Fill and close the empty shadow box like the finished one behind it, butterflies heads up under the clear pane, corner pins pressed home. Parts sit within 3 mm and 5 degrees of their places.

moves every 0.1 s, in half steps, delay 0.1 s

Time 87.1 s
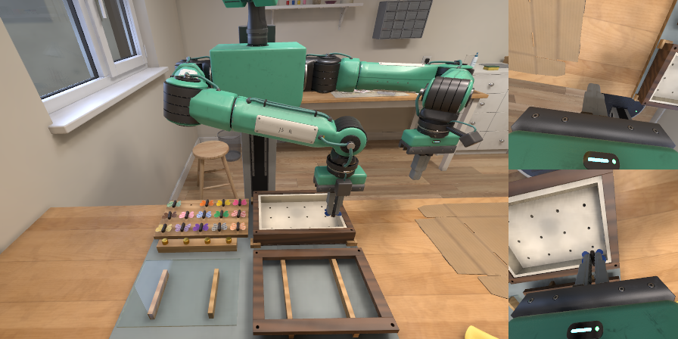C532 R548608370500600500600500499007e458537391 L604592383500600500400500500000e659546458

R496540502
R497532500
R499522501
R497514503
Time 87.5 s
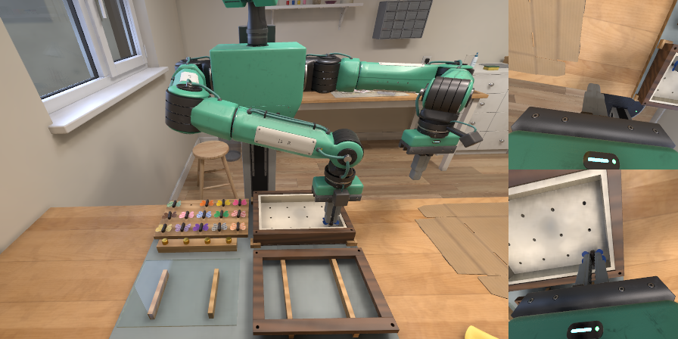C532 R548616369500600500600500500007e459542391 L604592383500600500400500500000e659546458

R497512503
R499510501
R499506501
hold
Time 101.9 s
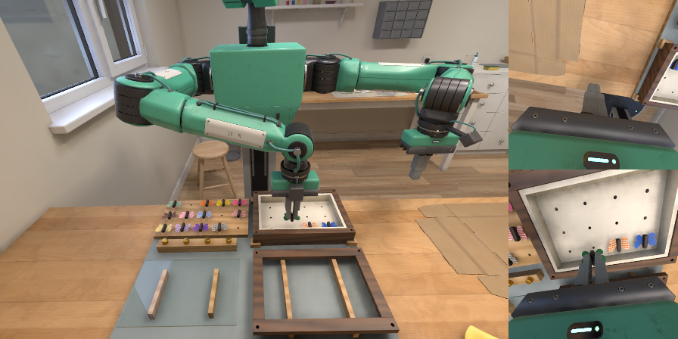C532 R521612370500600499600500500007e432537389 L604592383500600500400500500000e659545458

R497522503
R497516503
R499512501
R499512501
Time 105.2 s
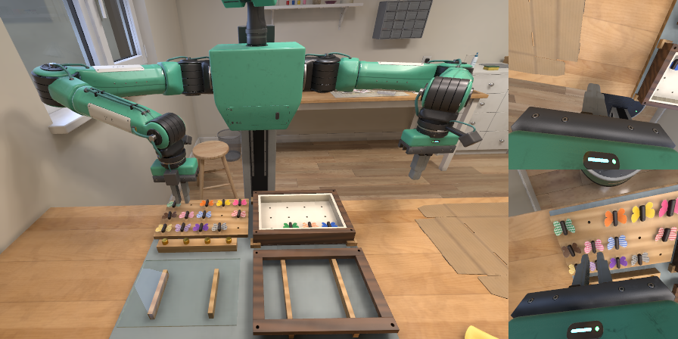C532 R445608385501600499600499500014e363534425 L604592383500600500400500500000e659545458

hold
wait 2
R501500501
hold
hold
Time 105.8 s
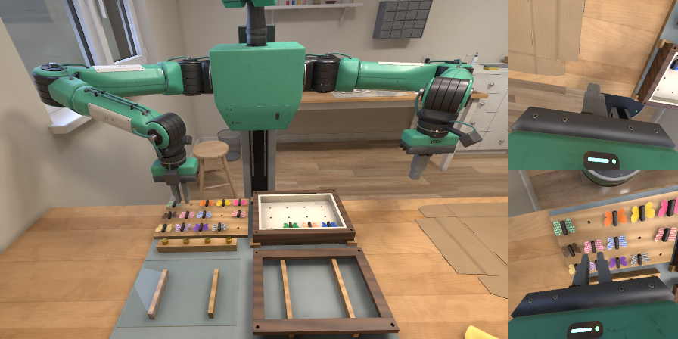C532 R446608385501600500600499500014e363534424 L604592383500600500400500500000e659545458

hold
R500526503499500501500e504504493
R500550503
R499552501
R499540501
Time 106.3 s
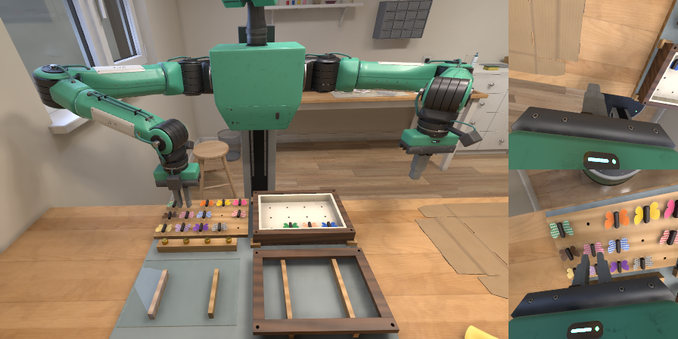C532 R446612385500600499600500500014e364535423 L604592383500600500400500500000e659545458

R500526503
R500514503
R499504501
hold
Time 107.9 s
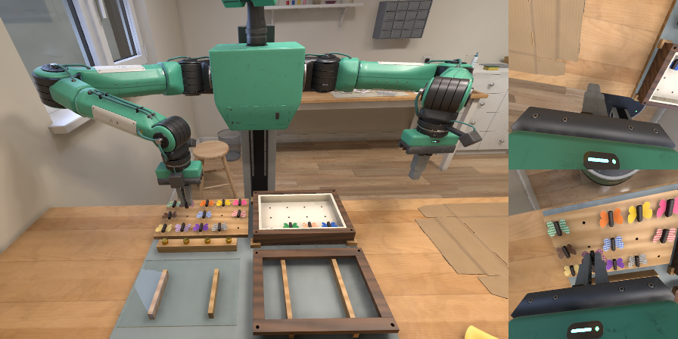C532 R449608384500600499600500500007e365534422 L604592383500600500400500500000e659545458

R604492477e583498427
R605500476e591500429
R603500479499500499500e594498438
R604500480e593502445
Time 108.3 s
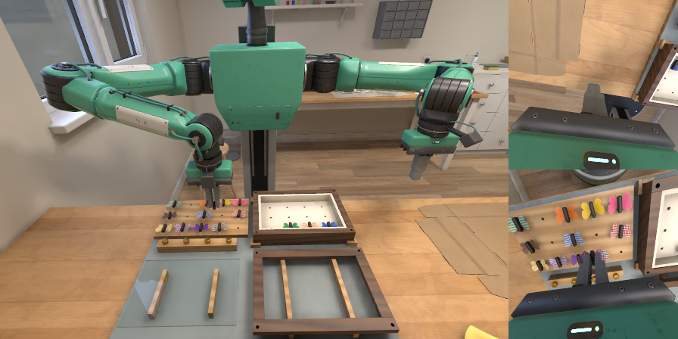C532 R472607378500600500600500500007e383532407 L604592383500600500400500500000e659545458

R603500479e596506450
R601500477e599510456
R597500479e594508465
R589500482e587510472
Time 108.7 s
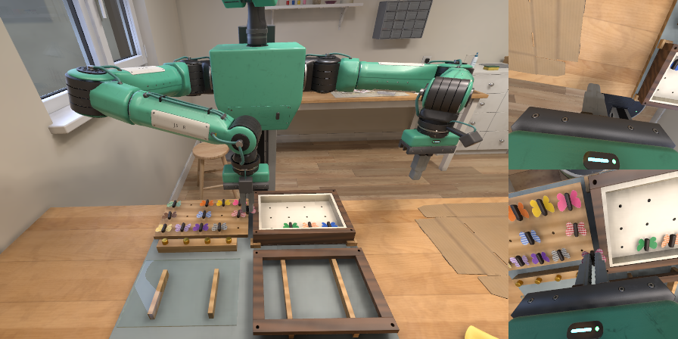C532 R495607373500600500600500500007e404532396 L604592383500600500400500500000e659545458

R568500487e567510481
R544500492e546504489
R520498497
hold
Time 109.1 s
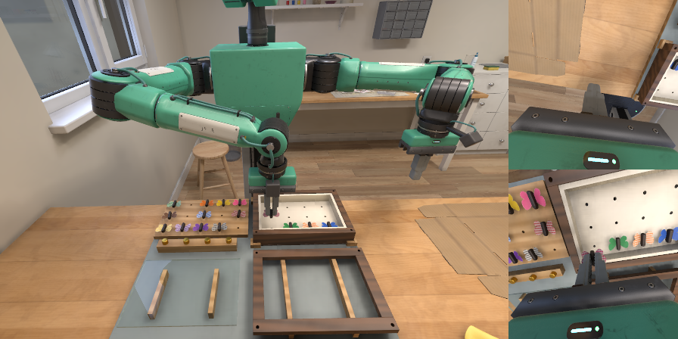C532 R508608370500600499600500500007e419533391 L604592383500600500400500500000e659545458

hold
hold
hold
R497498500
R496498502
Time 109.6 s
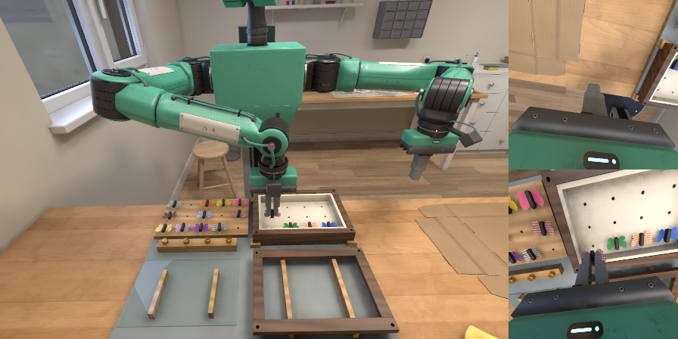C532 R508607370500600499600500500007e420533391 L604592383500600500400500500000e659545458

hold
hold
hold
R499522501501500499500
R499544501
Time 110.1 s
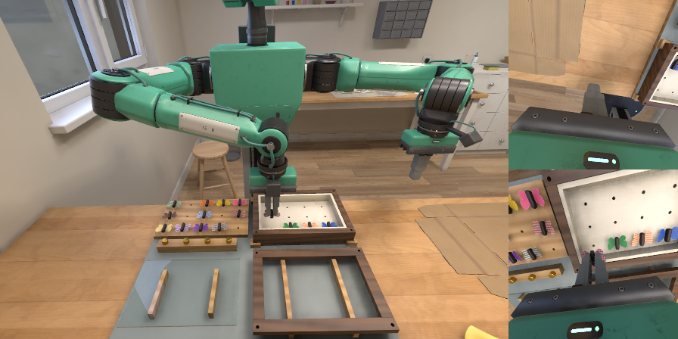C532 R508607370500600499600500500007e419533391 L604592383500600500400500500000e659545458

R499544501
R499532501
R497522503
R497516503
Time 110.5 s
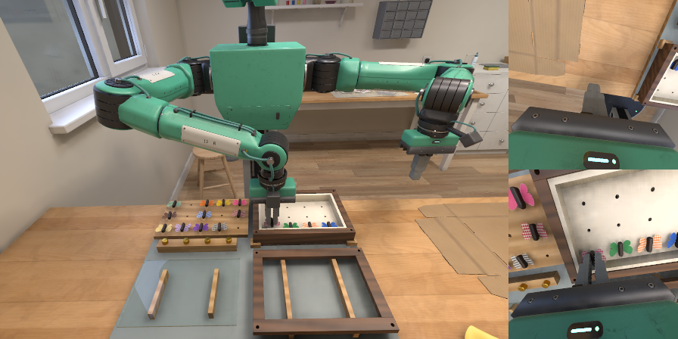C532 R508616370501600500600499500007e420539391 L604592383500600500400500500000e659545458

R499512501
R499512501
hold
hold
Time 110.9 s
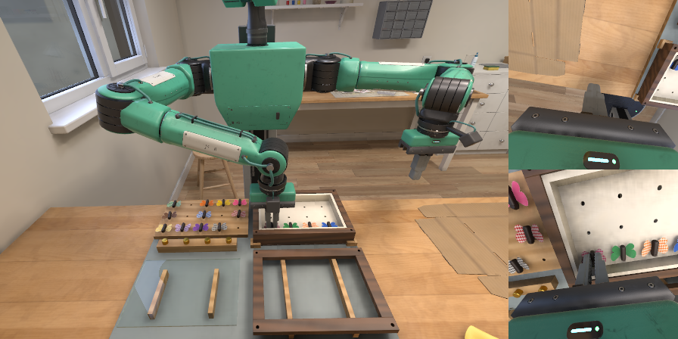C532 R508620370501600500600499500007e420541391 L604592383500600500400500500000e659545458

hold
R499498501500500500507
hold
hold
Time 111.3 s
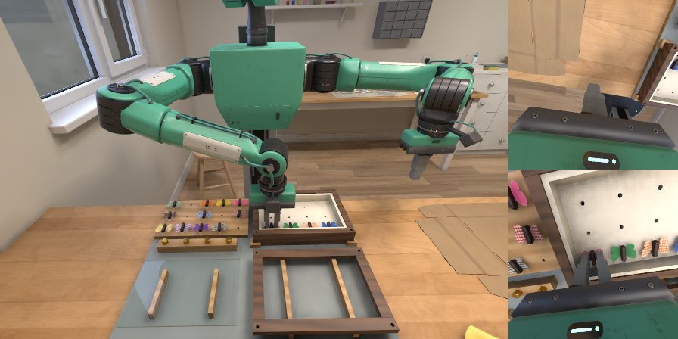C532 R508620370501600500600499500014e420541391 L604592383500600500400500500000e659545458

hold
R497492503
R497480503e503488500
R494460503e499474501
R490440507e487466505
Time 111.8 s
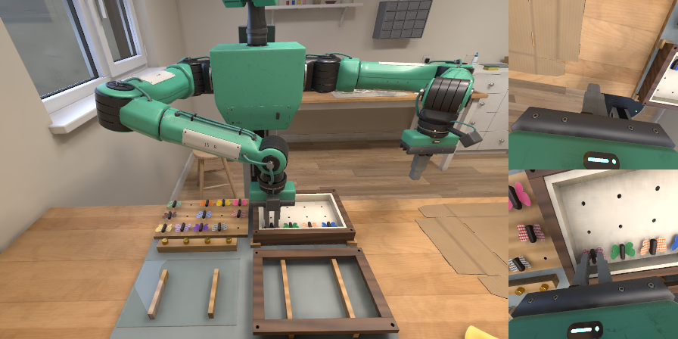C532 R508617370500600500600500500014e420540391 L604592383500600500400500500000e659545458

R471440522e469468509
R446462543500496500500e444478516
R427484555500494500500e427488522
R421496560500494500500e423492526
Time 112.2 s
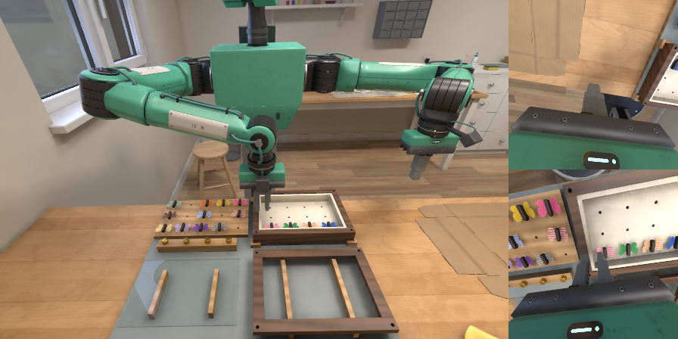C532 R500607376501600499600499502014e412533393 L604592383500600500400500500000e659545458

R421500560e426496529
R421502560500496500500e427496533
R425502559500494500500
R431502556501494501500
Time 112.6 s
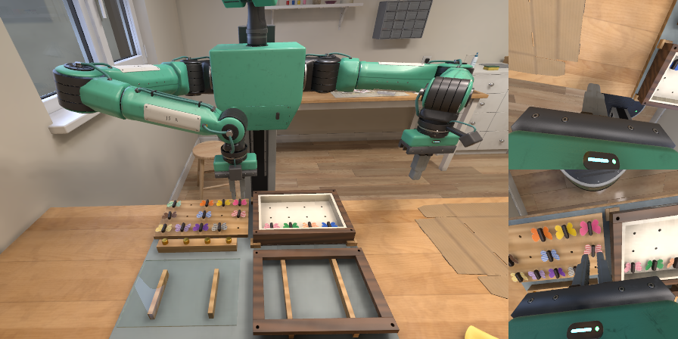C532 R483607389501600499600499505014e395531400 L604592383500600500400500500000e659545458

R442502544501496501500
R458500530
R475500518
hold
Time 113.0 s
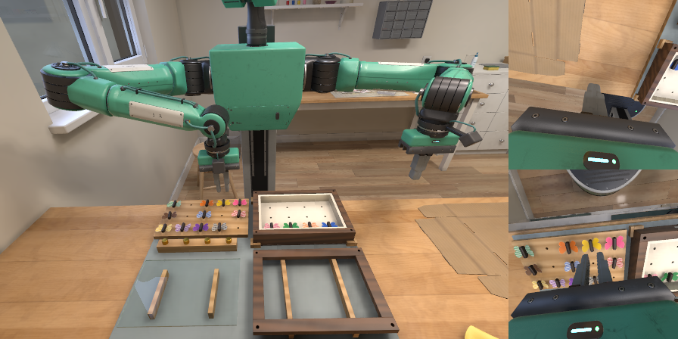C532 R472608397501600499600499508014e383531407 L604592383500600500400500500000e659545458

R497498503
R500498503
hold
R499514501500498500500
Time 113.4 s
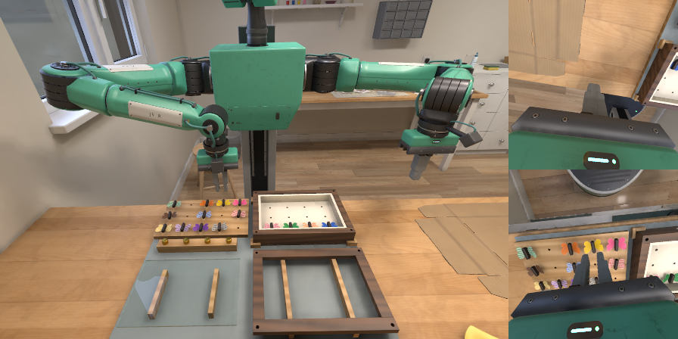C532 R472608398500600500600500508014e382531408 L604592383500600500400500500000e659545458

R497538503
R497552503
R499548501e511522491
R499534501
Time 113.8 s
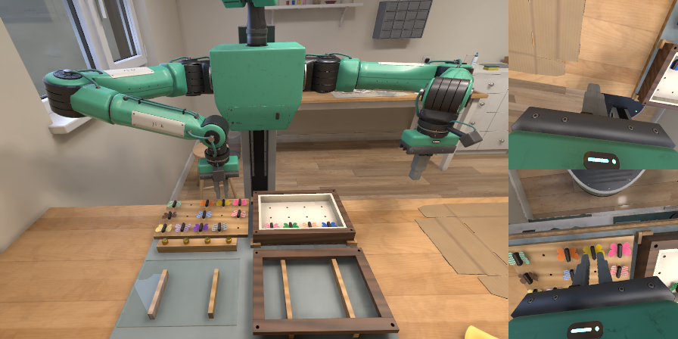C532 R471616398500600500600500508014e382535407 L604592383500600500400500500000e659545458

R500518503
R497508503
R499502501
hold
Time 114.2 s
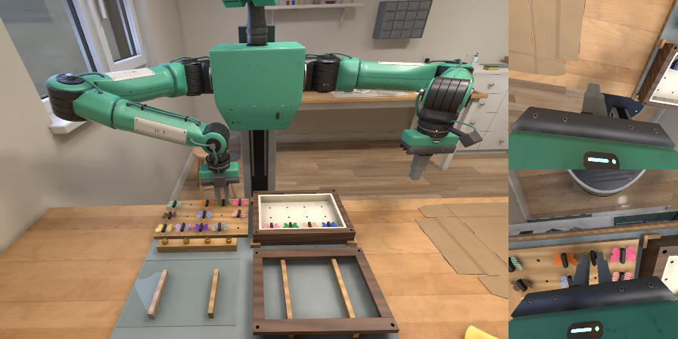C532 R471620398500600500600500508014e383537406 L604592383500600500400500500000e659545458

R499498501500500500496
hold
R499498501500500500497
hold
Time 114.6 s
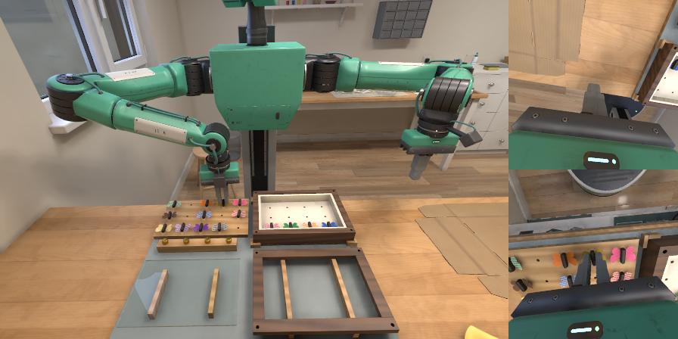C532 R472620398500600500600500508007e383538406 L604592383500600500400500500000e659545458

hold
hold
R497484503499500499497
R500466503
R508444500
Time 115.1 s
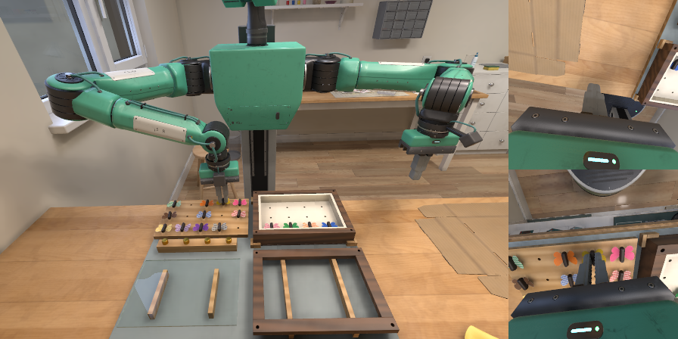C532 R472618398501600499600499508007e383537406 L604592383500600500400500500000e659545458

R523432496
R558450488500502500500
R590476480e589486452
R605494478501504501500e607496447
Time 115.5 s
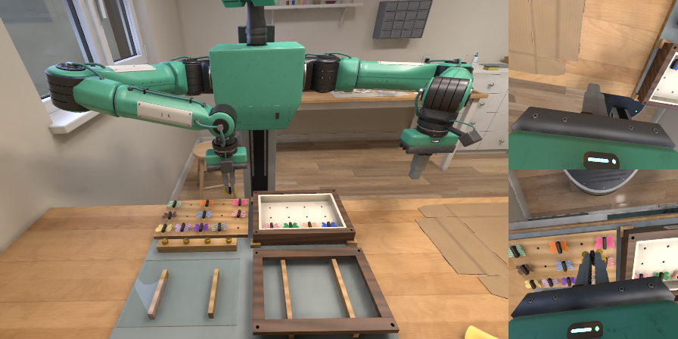C532 R481607396501600499600500508007e388531404 L604592383500600500400500500000e659545458

R608498478500504500500e609502454
R604500480499504499500e604508463
R603500479499504499500e605508470
R605500478e605512476
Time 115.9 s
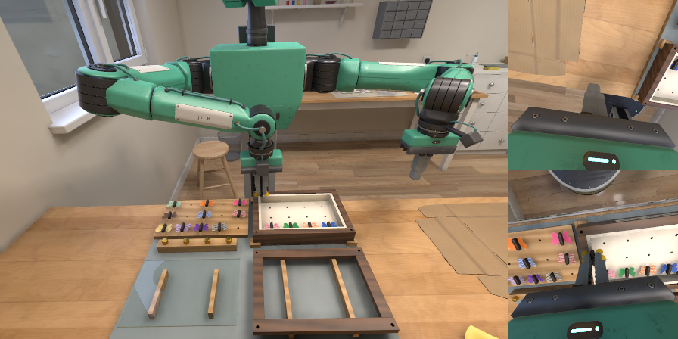C532 R504607391500600500600500505007e411531394 L604592383500600500400500500000e659545458

R607500477499504499500e604512483
R607500477e604514488
R603500479499504499500e603512495
R598500480e598514501
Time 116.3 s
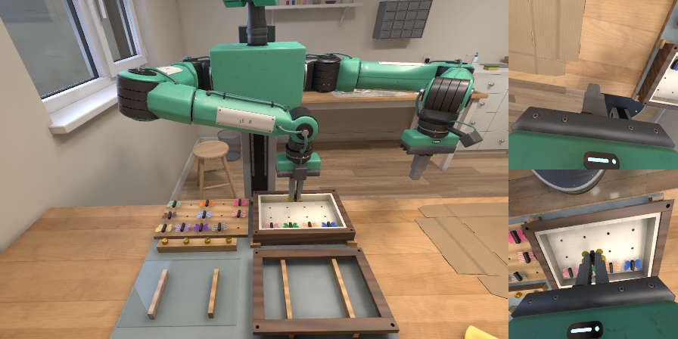C532 R528607385500600500600500502007e435533389 L604592383500600500400500500000e659545458

R590498480500502497500e591514506
R569498485e571514506
R545498490499502499500
R520498497
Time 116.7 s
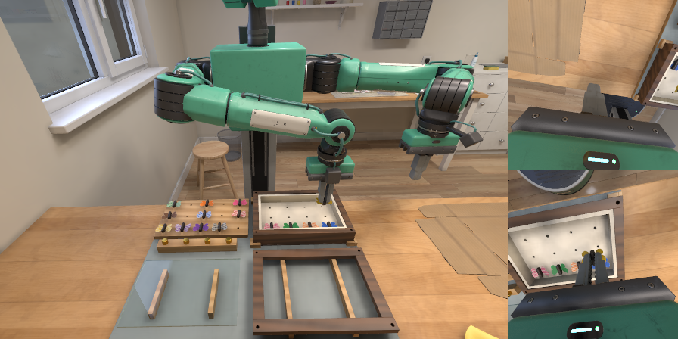C532 R546607381500600500600500501007e454535390 L604592383500600500400500500000e659545458

R503500500
hold
hold
R497520500
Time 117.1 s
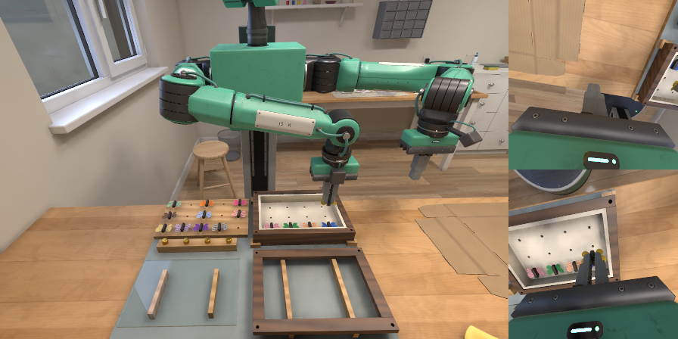C532 R548607381501600500600499500007e457536391 L604592383500600500400500500000e659545457

R497540500
R496542502
R497532503
R499522501
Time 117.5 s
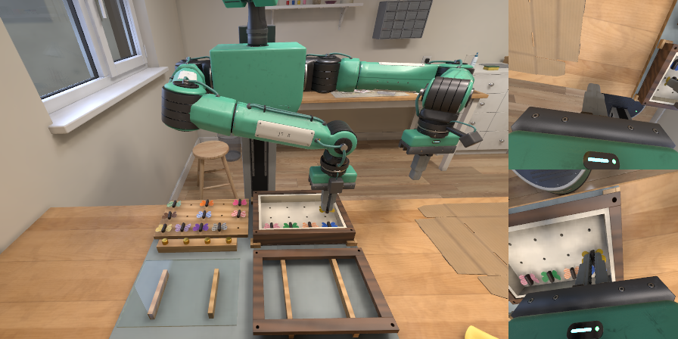C532 R548615380500600500600500500007e457540390 L604592383500600500400500500000e659545458

R499516501
R497512503
R497510503e507500501
Re507496501
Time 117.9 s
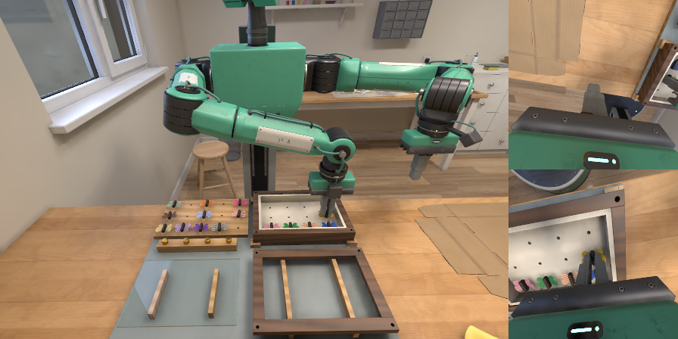C532 R548619381501600500600499500007e457543390 L604592383500600500400500500000e659545458

R499500501
hold
hold
R499498501499500501507
hold
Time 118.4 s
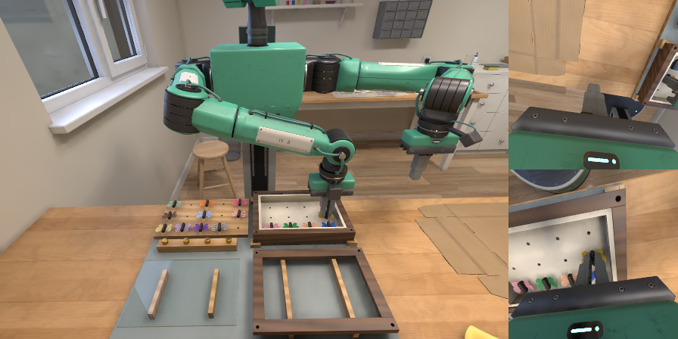C532 R548620380501600500600499500007e458542391 L604592383500600500400500500000e659545458

hold
hold
R497494503
R497482503
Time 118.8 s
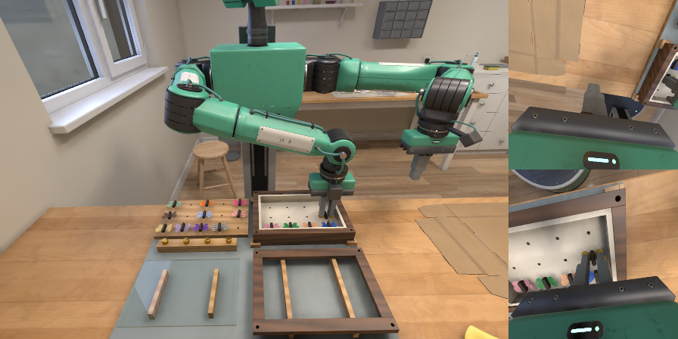C532 R548620380500600499600500500014e458542391 L604592383500600500400500500000e659545458

R496464502
R482444499
R462432497
R431454495
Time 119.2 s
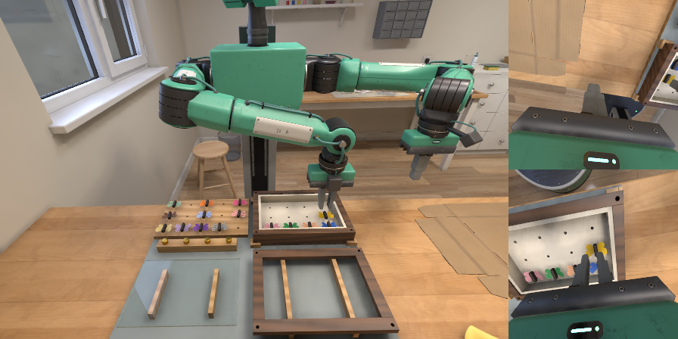C532 R545611380500600499600500500014e456538390 L604592383500600500400500500000e659545458

R404482494e409480494
R391498493e401490497
R389498492e398492503
R389500492e398496509
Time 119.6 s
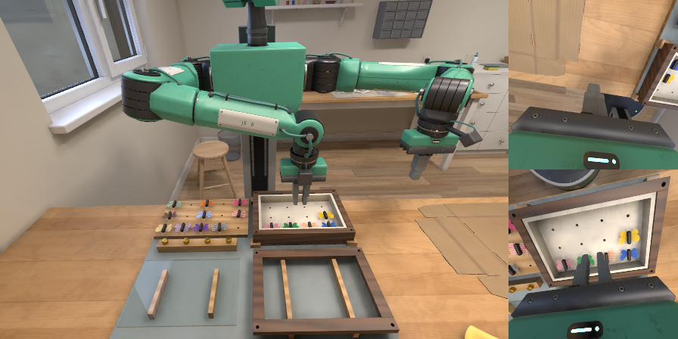C532 R525607379500600499600500500014e437533389 L604592383500600500400500500000e659545457

R392500492e399498514
R392502492e399500520
R392500492e406500524
R391500493e406502530
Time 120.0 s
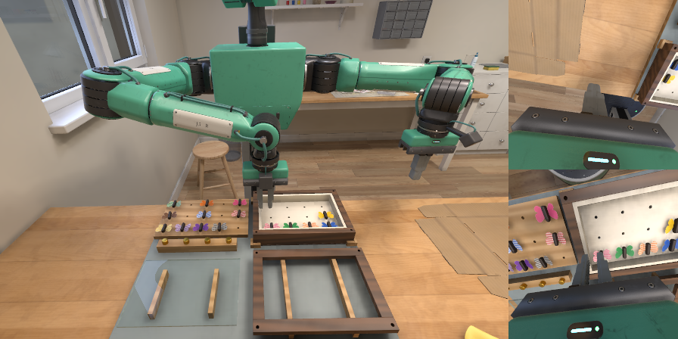C532 R501607377500600499600499500014e414532393 L604592383500600500400500500000e659545458

R391500493e409500535
R389500492e409500541
R391500491500500500500e414504545
R392500492e418502549
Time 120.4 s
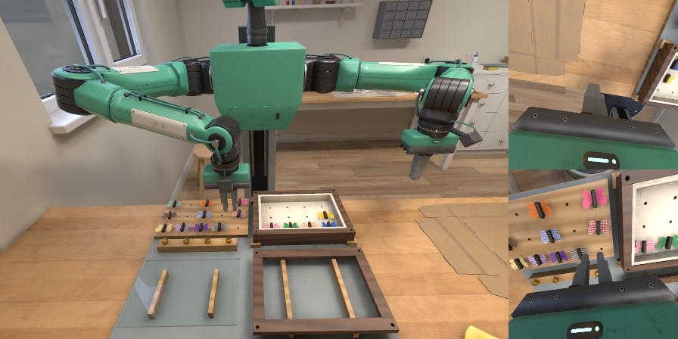C532 R477607375500600499600500500014e393532401 L604592383500600500400500500000e659545458

R391500493e418504555
R395500492e427504555
R404502494e438504551
R429500496
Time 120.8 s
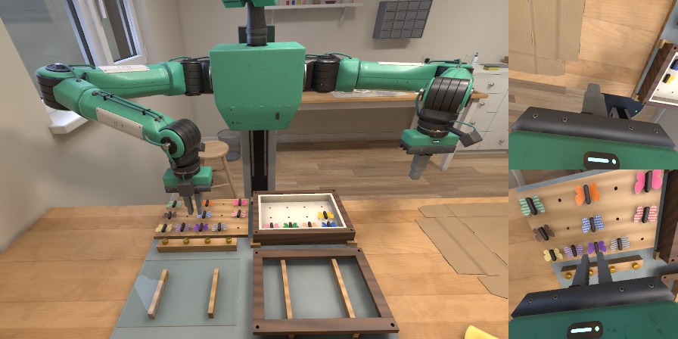C532 R454608373501600499600499500014e375533413 L604592383500600500400500500000e659545458

R453498497
R476498499
hold
hold
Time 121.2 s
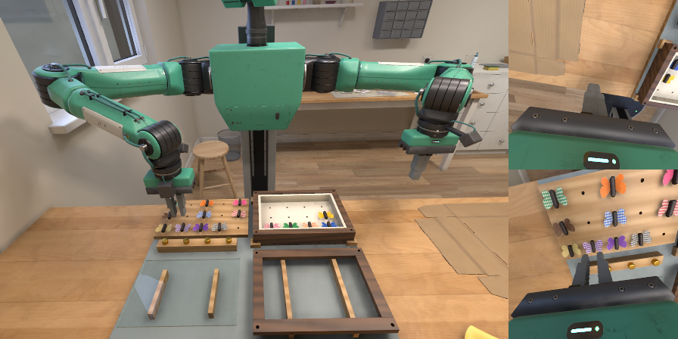C532 R446608372501600499600499500014e367533420 L604592383500600500400500500000e659545458

hold
hold
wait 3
R500526500
R501550501
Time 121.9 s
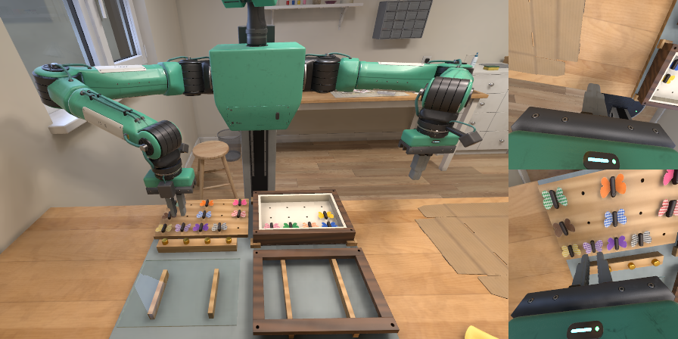C532 R446608372500600499600500500014e368533420 L604592383500600500400500500000e659545458

R499554501
R499540501
R499526501500502500500
R500514503
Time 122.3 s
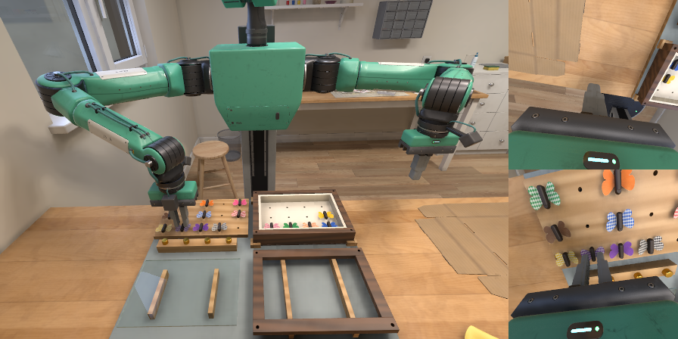C532 R446618372500600499600500500014e368539418 L604592383500600500400500500000e659545458

hold
hold
R499500501500500500496
hold
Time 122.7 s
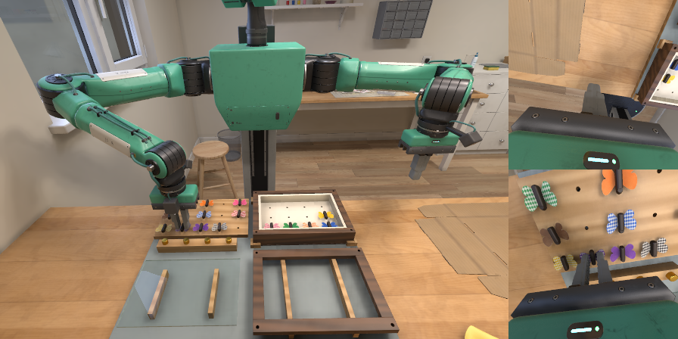C532 R446620372500600499600500499014e369540418 L604592383500600500400500500000e659545458

R499500501500500500497
hold
hold
hold
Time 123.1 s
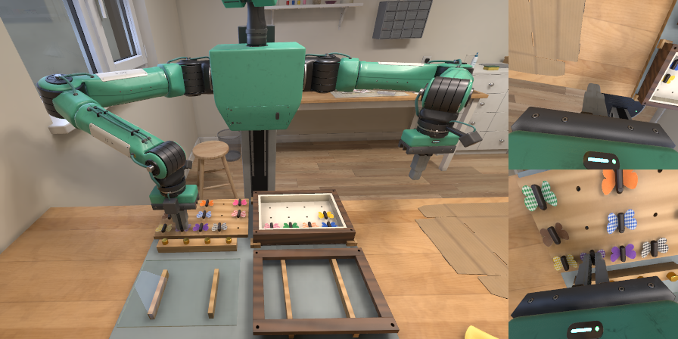C532 R446620372500600499600500499007e369540418 L604592383500600500400500500000e659545458

R499484501499500499497
R500466503e501478501
R506446503500506500500e503470500
R517436502500518500500e507474496
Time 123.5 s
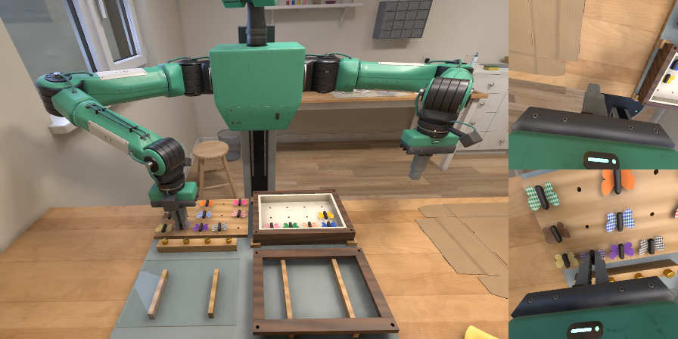C532 R446617372501600499600499499007e368537418 L604592383500600500400500500000e659545458

R547450506500548500500e529480475
R578472510500578500500e554480455
R595488513501594499500e568490446
R599496511501600499500e573494445
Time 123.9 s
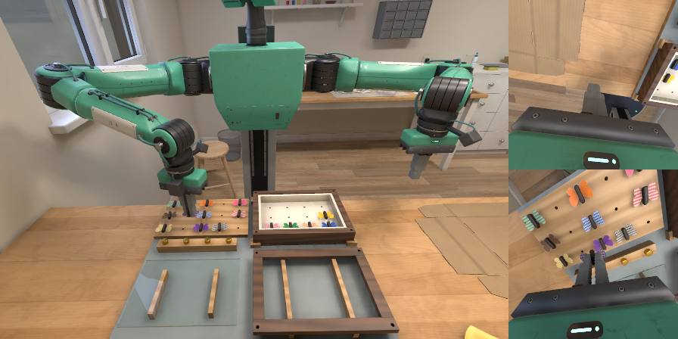C532 R456607373500600499594499465007e374532413 L604592383500600500400500500000e659545458

R597500511500600500500e578498447
R594500511500600500500e578496452
R595500513500600497500e582496456
R598500513500600497500e584496461
